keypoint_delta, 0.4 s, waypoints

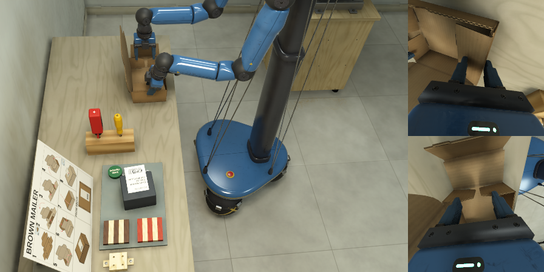R -178 1380 1565, -1 100 0, 99 1 17, 69. L -138 1385 1361, -29 92 24, 11 28 -95, 39. Base. Camera 1463, 6 78 62, 100 -7 0

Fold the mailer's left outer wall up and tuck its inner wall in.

R499513502500500499509498500 L500538530457475451458504424 B500500500
